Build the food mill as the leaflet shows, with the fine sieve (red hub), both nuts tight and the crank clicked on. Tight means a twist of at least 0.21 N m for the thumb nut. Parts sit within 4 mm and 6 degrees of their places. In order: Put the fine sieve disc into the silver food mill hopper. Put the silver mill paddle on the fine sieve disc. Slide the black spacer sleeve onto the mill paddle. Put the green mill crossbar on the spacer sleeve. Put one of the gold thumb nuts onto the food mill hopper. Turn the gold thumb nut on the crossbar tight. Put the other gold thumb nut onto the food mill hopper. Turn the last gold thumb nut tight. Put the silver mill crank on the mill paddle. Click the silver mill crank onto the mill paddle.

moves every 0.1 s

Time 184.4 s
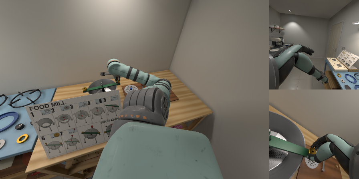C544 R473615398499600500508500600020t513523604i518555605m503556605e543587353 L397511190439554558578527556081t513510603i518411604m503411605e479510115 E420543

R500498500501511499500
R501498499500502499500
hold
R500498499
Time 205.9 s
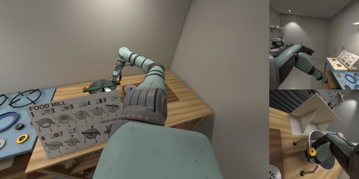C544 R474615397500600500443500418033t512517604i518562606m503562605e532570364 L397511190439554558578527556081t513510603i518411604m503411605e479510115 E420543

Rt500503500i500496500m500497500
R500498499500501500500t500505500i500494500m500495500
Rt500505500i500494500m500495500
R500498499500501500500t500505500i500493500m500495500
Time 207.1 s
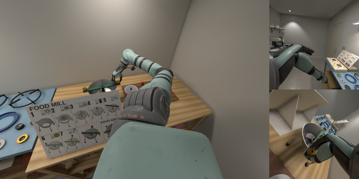C544 R474616398501600499407501464021t512522604i519555606m503555606e543573359 L397511190439554558578527556081t513510603i518411604m503411605e478510115 E420543

R501498500501554501500t502511497i498490497m501496498
R501498500501555501500
R501498500500555501500e525489486
R501498500500555500500
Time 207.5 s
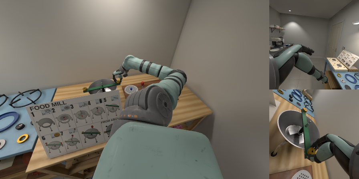C544 R474616398501600499411501545021t513522604i518555606m504555605e557572352 L397511190439554558578527556081t513510603i518411604m503411605e479510115 E420543

R501498499500555500500e505492499
R501499499500554500500
R501499499500555500500
R502498499501556499500
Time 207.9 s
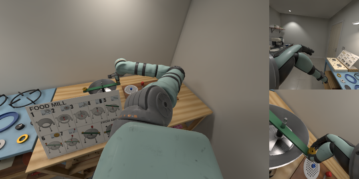C544 R474616398500600498473501596021t514522604i518555606m504555605e554568354 L397511190439554558578527556081t513510603i518411604m503411605e479510115 E420543

R502499498500555499500
R501499498500555499500
R501498498500551498500t499510498
R502498498501532498500
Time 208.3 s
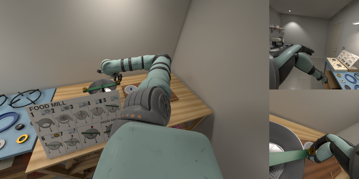C544 R474616398499600500546500589021t513522604i518555606m504555605e537557364 L397511190439554558578527556081t513510603i518411604m503411605e479510114 E420543

R502498498500512499500
R502498498
R502498498500500499500
hold
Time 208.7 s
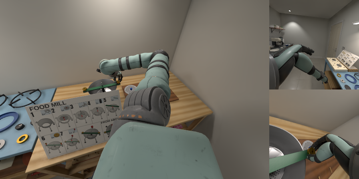C544 R474615398499600500551500586021t513522605i518555606m504555605e534554366 L397511190439554558578527556081t513510603i518411604m503411605e479510114 E420543

hold
Rt500508498i500492498m500497499
R502498498500498499500t500503500i500497500m500499500
R502498498500493499500t500499500i500501500m500501500
R501498498499485500500t500499500i499501500m500501500
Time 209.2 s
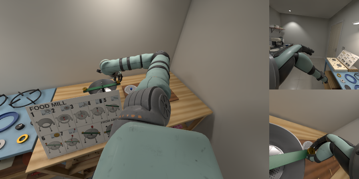C544 R474615398500600500544500590023t514521605i518557606m504556605e535555365 L397511190439554558578527556081t513510603i518411604m503411605e479510115 E420543

R501499498499469500500t499498500i499502500m500502500
R501499499500454500500t499497500i500502500m500503500
R501498500501448500500t499495500i500506499m500506500
R501498500501447500500t500497500m500504500
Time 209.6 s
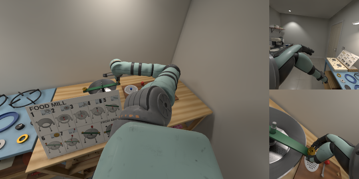C544 R474615398500600499488501599029t513518605i518560606m504559605e549568357 L397511190439554558578527556081t513510603i518411604m503411605e478510115 E420543

R500498500501447501500i500503499
R499498500501447501500
R499499500501447501500i500499500
R499499501500447501500
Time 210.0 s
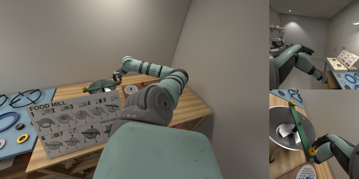C544 R474616398501600500415501552033t513516605i518563605m504562605e558570351 L397511190439554558578527556081t513510603i518411604m503411605e478510115 E420543

R500499501500448501500e489507506
R499498500500448501500
R498498499500447501500
R498499498500446500500
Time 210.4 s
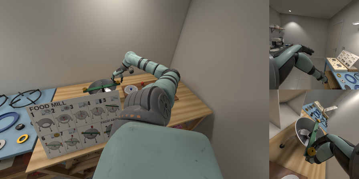C544 R474616398500600500403500476033t513516605i518562606m504562605e550573355 L397511190439554558578527556081t513510603i518411604m503411605e478510115 E420543

R498498498500446500500
R498497499499449500500
R499497499500462500500
R501497498500476500500
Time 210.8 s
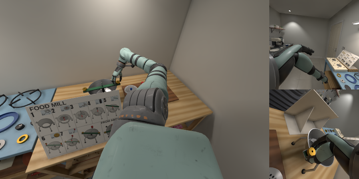C544 R474616397499600500437500422033t513516605i518562606m504562605e535570363 L397511190439554558578527556081t513510603i518411604m503411605e479510114 E420543

R501498498500488499500
hold
hold
hold
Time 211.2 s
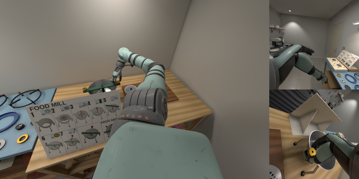C544 R474616397500600500442500418033t513516605i518562606m504562605e532569365 L397511190439554558578527556081t513510603i518411604m503411605e478510115 E420543

R500498499t500504500i500496500m500497500
R500498499500501500500t500506500i500494500m500495500
Ri500494500m500495500
R500498499500501500500t499506500i500494500m500495500
R500498499500502500500t499500500i500494500m500495500
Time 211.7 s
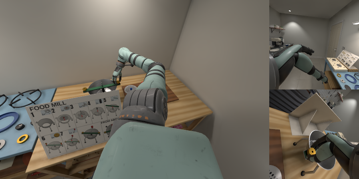C544 R474616397500600500441500419023t513520605i518556606m504556605e533569364 L397511190439554558578527556081t513510603i518411604m503411605e479510115 E420543

R500498498500503500500i500499500m500497500
R500498499500507500500t500506498i500496498m500499499
R500499500500514500500t501512497i500494498m500499499
R500499499500530500500t502515496i500492497m500497498
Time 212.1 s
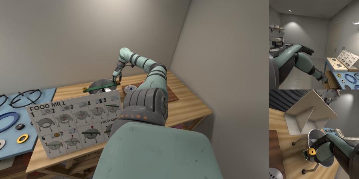C544 R474616397500600500432500427022t512521605i518555605m504555605e536570363 L397511190439554558578527556081t513510603i518411604m503411605e479510115 E420543

R500498499500546500500t502511498i499494499e537511481
R500498499501554500500t502510498m500498499
R500498499501555500500i499493498
R500498500500555501500t503511497i499492497m500497499
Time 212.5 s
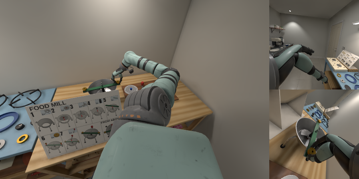C544 R474616397502600500400502494021t512522604i518556606m503555605e551572355 L397511190439554558578527556081t513510603i518411604m503411605e478510115 E420543

R499498500500555501500i499491497e522488488
R499498499500554500500e511499492
R499498499500554500500e502506497
R500498500501555500500
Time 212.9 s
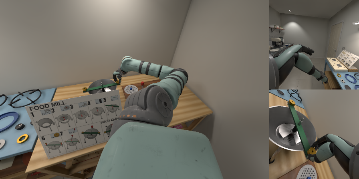C544 R474616397501600498428502570020t512522604i517556605m503555605e557570352 L397511190439554558578527556081t513510603i518411604m503411605e479510115 E420543

R500498500501556500500
R500498500501556500500
R500499500500555499500
R500499499500555499500
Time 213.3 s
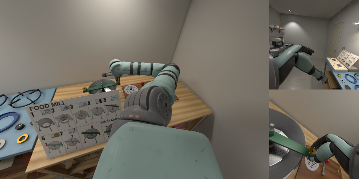C544 R474616398499600499504501600020t513522604i517556605m503555605e546565360 L397511190439554558578527556081t513510603i518411604m503411605e479510115 E420543

R500498499500551498500e452458525
R501498500501532498500
R501497500501512499500
Rt502510498i500493498
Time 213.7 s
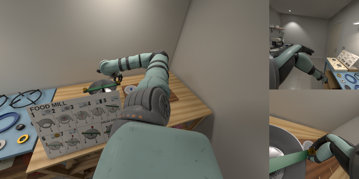C544 R474616398500600500551500586021t512522604i517555605m503555605e534554366 L397512190439555558578527556081t513510603i518411604m503411605e479510115 E420543

Rt503509499m500498500
Rt503508499i500494499
hold
Rt501505499i500497499m500499499
R500499499t499500500i500500499m500500499
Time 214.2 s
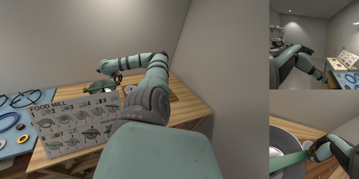C544 R474616398500600500551500586021t513521605i518556606m503555605e533554366 L397512190439554558578527556081t513510603i518411604m503411605e478510115 E420543

R500499499500495500500t500499500i500501500m500501500
R500498499500489500500t500498500i500501500m500502500
R500499498500477500500t500498500i500502500m500503500
R500499498500460500500t500497500i500502500m500503500
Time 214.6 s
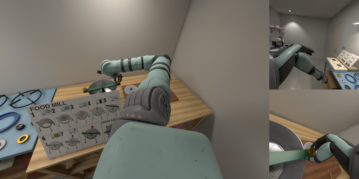C544 R474616398500600499533500594026t512519605i518558605m503557605e539559364 L397512190439554558578527556081t513510603i518411604m503411605e479510115 E420543

R500498499500449500500t500497500i500504500m500505500
R501498499501445501500
R501498499501445501500
R500498499501445501500
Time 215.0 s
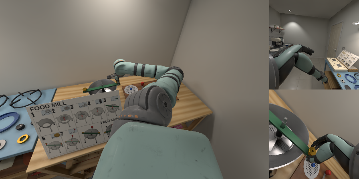C544 R473616398501600499456501590032t512517605i518562605m503562605e554570354 L397512190439554558578527556081t513510603i518411604m503411605e478510115 E420543

R500498500500445501500
R500498500500445501500
R499499500500445501500e492509504
R499498500499445501500
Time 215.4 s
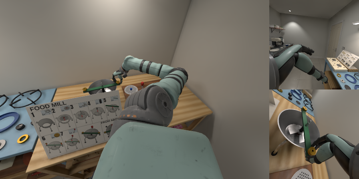C544 R474616398502600501404502527033t512517605i518562605m503562605e556570353 L397511190439554558578527556081t513510603i518411604m503411605e478510115 E420543

R499498499499445501500
R498498499499445501500
R498497499499457501500
R499496499499479501500
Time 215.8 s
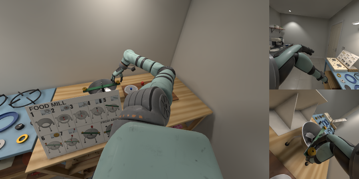C544 R474616397500600500412500453033t512517605i518562605m503562605e544571359 L397511190439554558578527556081t513510603i518411604m503411605e479510115 E420543

hold
R500497498500500499500
hold
hold
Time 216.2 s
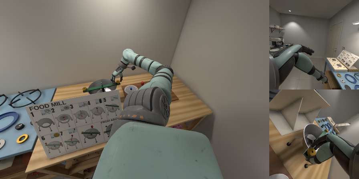C544 R474615397500600500414500449033t512517605i518562605m503562605e543571360 L397511190439554558578527556081t513510603i518411604m503411605e478510115 E420543

Rt500508500i500495500m501495500
R499499500
R499499499500501500500i500494500m500495500
R500499499500502500500t500501499i500494500m500495500
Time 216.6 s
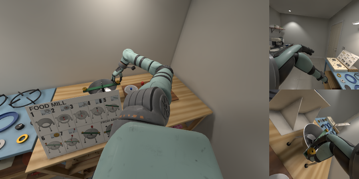C544 R474615397500600500414500450023t513521605i518557605m504557605e543571360 L397511190439554558578527556081t513510603i518411604m503411605e479510115 E420543

R500498499500502500500i500494500m500495500
R500498499500503500500t500503499i499498499m500500499
R500499499500507500500t501508498i499497498m500500499
R500499499500514500500t501513498i499495498m500498499
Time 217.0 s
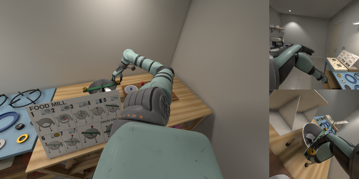C544 R474616397500600500411500455022t512521604i518555605m503556605e545571359 L397511190439554558578527556081t513510603i518411604m503411605e479510115 E420543

R500498499500530500500t502514497i500493498m500497499
R500498499500546500500
R499498499501553500500t501512497i499492498m500496499e529492483
R499498499501555500500e522494486
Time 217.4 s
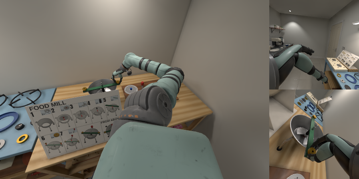C544 R474616397501600500401501515020t513523605i518555605m503557605e555569353 L397511190439554558578527556081t513510603i518411604m503411605e478510115 E420543

R499499499500555501500e512499491
R499499499500554501500
R499499500500555500500
R499499500500555500500
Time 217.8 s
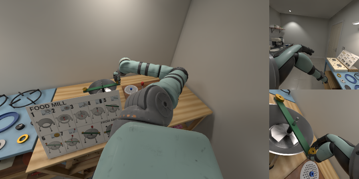C544 R473616397500600499445501583020t512524604i518556605m503557605e556568353 L397511190439554558578527556081t513510603i518411604m503411605e478510115 E420543

R500499500500555499500
R500499499500555499500
R499499499500555499500
R500499499500551498500e451459523
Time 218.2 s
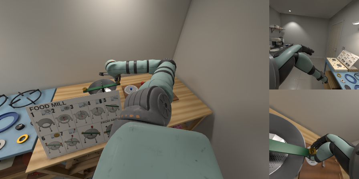C544 R473616397498600499524501597020t512524604i518556605m503557605e541560363 L397511190439554558578527556081t513510603i518411604m503411605e478510115 E420543

R501498499501532498500
R501498499500512498500
hold
hold
